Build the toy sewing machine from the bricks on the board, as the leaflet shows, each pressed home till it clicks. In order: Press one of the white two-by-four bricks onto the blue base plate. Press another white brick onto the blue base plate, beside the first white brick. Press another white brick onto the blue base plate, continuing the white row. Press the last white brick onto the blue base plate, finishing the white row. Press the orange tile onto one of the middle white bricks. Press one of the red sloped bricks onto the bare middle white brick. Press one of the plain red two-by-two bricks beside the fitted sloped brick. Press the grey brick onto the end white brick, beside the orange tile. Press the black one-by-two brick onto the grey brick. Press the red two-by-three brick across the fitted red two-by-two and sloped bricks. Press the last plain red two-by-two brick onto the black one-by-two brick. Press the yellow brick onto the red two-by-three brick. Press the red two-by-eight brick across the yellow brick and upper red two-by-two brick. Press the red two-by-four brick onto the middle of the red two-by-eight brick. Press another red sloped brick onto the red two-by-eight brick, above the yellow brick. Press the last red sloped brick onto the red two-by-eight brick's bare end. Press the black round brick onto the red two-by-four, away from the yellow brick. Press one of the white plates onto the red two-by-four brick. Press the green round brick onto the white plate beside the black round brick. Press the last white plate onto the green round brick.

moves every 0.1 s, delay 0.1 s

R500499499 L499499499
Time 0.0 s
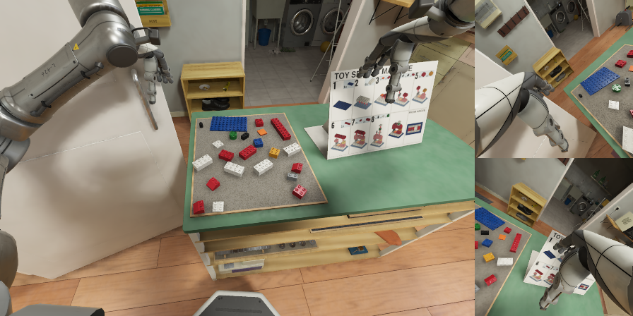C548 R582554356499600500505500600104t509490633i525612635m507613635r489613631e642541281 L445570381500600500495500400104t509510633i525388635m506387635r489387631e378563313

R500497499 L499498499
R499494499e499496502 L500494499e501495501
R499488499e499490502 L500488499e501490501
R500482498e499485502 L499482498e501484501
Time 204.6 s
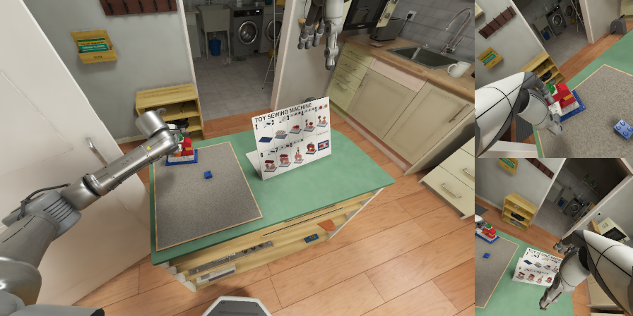C548 R542538359500600500489500599104t509490633i525612635m506613635r489613631e618527307 L436644399506600501516500401013t516470623i518430624m507451568r489454560e386607297

L494491540502500499500
L495497529
L497504517
L499506507501500500500
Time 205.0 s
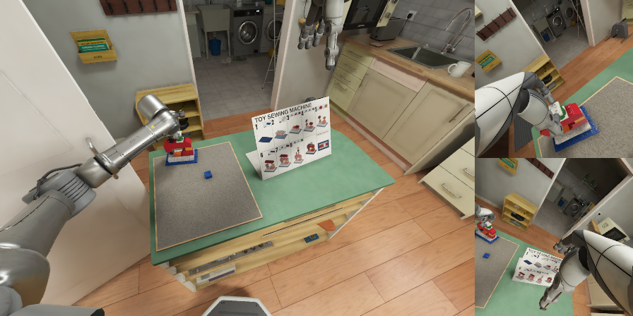C548 R542538359499600500489500599104t509490633i525612635m506613635r489613631e618527306 L433641415508600502515500401013t516470623i518430624m507451568r489454560e394601308

hold
L500501499
hold
hold
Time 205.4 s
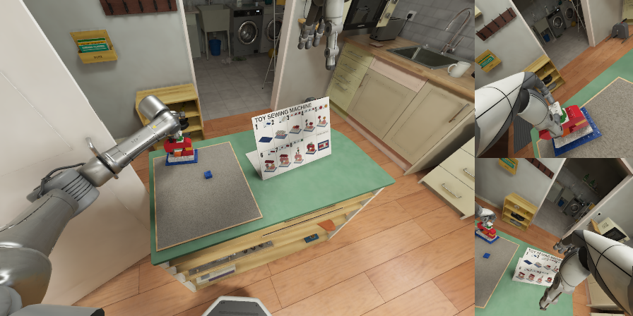C548 R542538359499600500489500599104t509490633i525612635m506613635r489613631e618527307 L433643416508600502515501401013t516470623i518430624m507451568r489454560e395601309

hold
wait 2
L501500497
L501502496499500499500
L501502497
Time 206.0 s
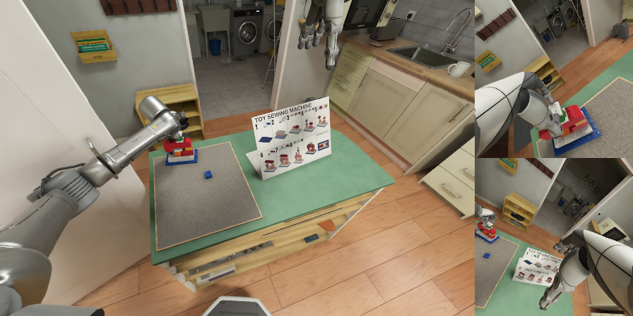C548 R542538359499600500489500599104t509490633i525612635m506613635r489613631e618527307 L433643416508600502515501401013t516470623i518430624m507451568r489454560e395601309

L501501498
L500501499
hold
hold
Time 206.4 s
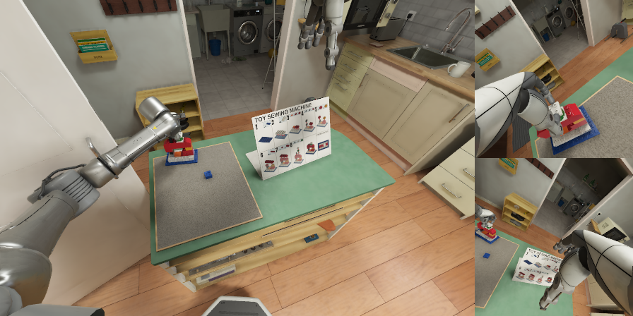C548 R542538359499600500489500599104t509490633i525612635m506613635r489613631e618527307 L434644416509600501515500401014t516470623i518430624m507451568r489454560e395602308

L500500500
hold
L499501499t500491497
L499504498
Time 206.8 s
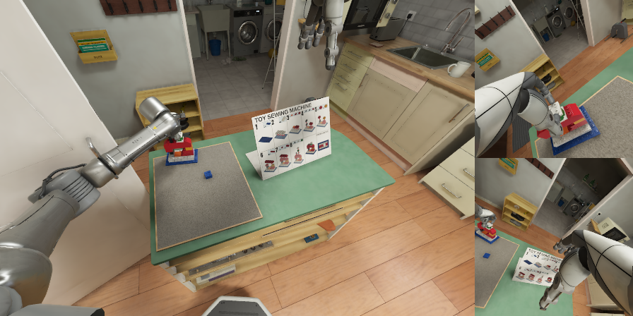C548 R542538359499600500489500599104t509490633i525612635m506613635r489613631e618527307 L433644416509600501515500401014t516470623i518430624m507451568r489454560e396602309

L499508497
L500511497
L499512498
hold
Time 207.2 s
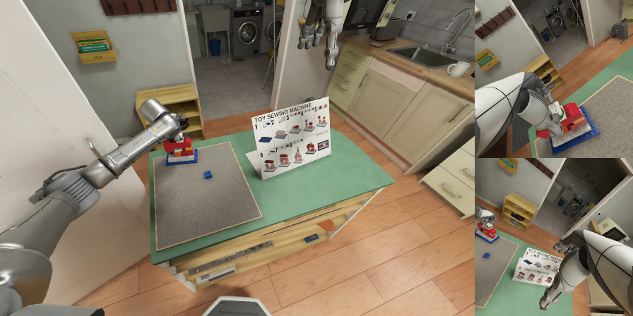C548 R542538359499600500489500599104t509490633i525612635m506613635r489613631e618527307 L433645416509600502515501401014t516470622i518429623m507451568r489454560e396603309

Lt500492499
hold
hold
L500504498500500500500t501494499i501506499
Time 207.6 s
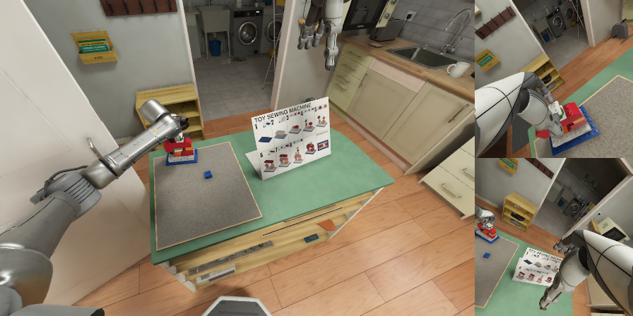C548 R542538359499600500489500599104t509490633i525612635m506613635r489613631e617527308 L433646417509600502515501401014t516471621i518429622m507451568r489454560e396603309

L500498498t500498500i500502500
L500497499t500501500i500499500e499496502
hold
L500498498t500501500i500498500
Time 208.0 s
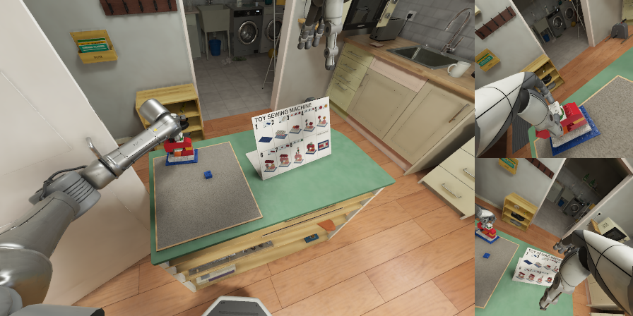C548 R542538359499600500489500599104t509490633i525612635m506613635r489613631e618527307 L434645416509600502515501401014t516471622i518429622m507451568r489454560e396602308

L500497497t500501500i500498500
L499491496t499503500i499497500
L496484493t499507500i499493500m500501504r500501503
L490478485t499507500i499492501m500501506r500502506
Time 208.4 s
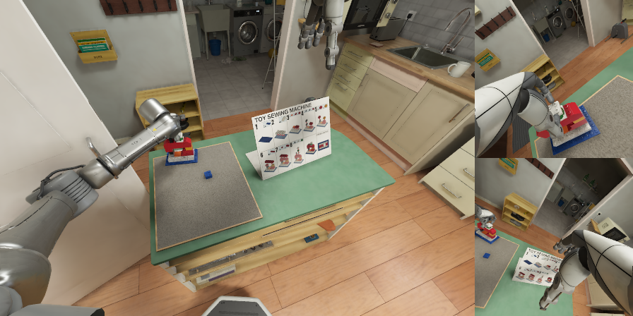C548 R542538359499600500489500599104t509490633i525612635m506613635r489613631e618527307 L433645415509600502515501401017t516472622i518427622m507451568r489454560e394602308

L483475476t499506500m500500506r500503507
L478476469m500500507r500502507
L476479466m500500506
L479485468m500501505r500500503
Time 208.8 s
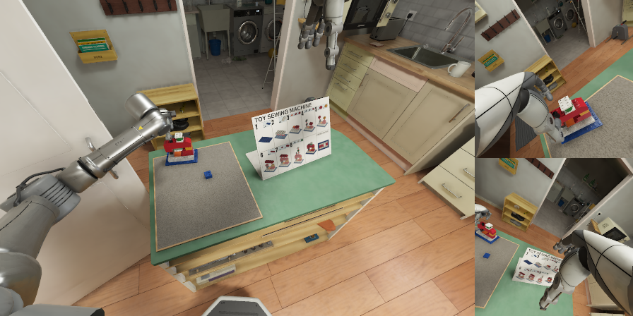C548 R542538359499600500489500599104t509490633i525612635m506613635r489613631e618527307 L427635407508600503516502401028t515480622i517419623m507452575r489457568e385600302

L483491474
L489499483r500500501
L494504490
L497504495
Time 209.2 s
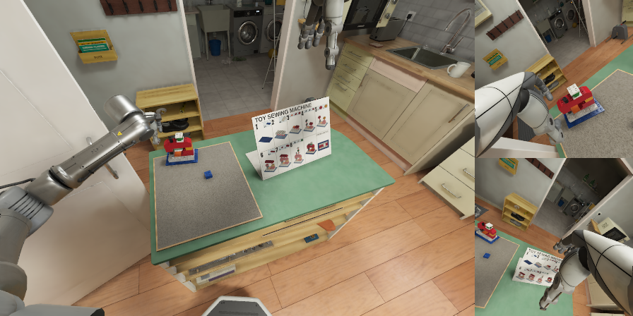C548 R542538359499600500489500599104t509490633i525612635m506613635r489613631e618527307 L420631398509600503515502401028t515480622i517419623m507453580r489457571e376599294

hold
hold
hold
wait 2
L501499499
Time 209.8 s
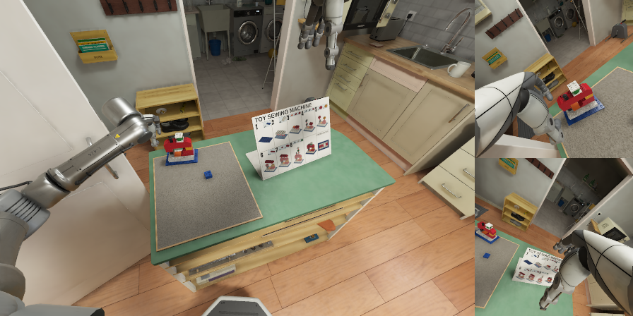C548 R542538359499600500489500599104t509490633i525612635m506613635r489613631e618527307 L419632396509600502515501401028t515480622i517419623m507453580r489457571e375599292

hold
L501499498
L501499498
hold
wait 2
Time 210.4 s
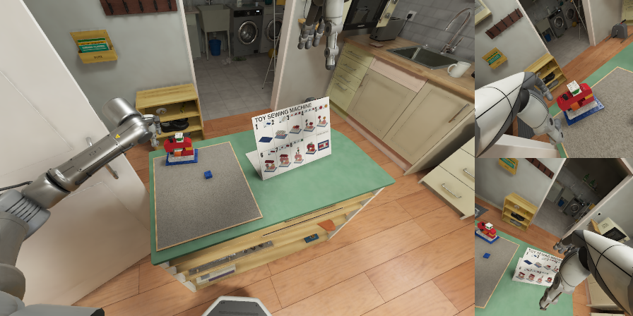C548 R542538359499600500489500599104t509490633i525612635m506613635r489613631e618527307 L419633396509600502515501401028t515480622i517419623m507453580r489457571e375599292

hold
hold
hold
hold
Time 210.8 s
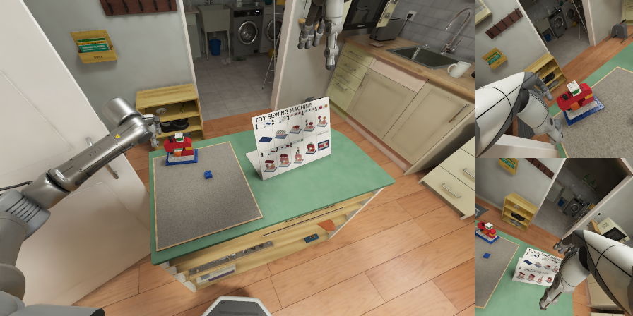C548 R542538359499600500489500599104t509490633i525612635m506613635r489613631e618527307 L419633396509600502515501401028t515480622i517419623m507453580r489457571e375599292

hold
hold
hold
hold
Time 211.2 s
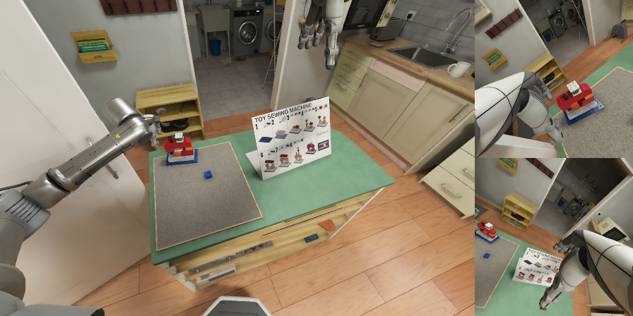C548 R542538359499600500489500599104t509490633i525612635m506613635r489613631e618527307 L419633396509600502515501401028t515480622i517419623m507453580r489457571e375599292

done
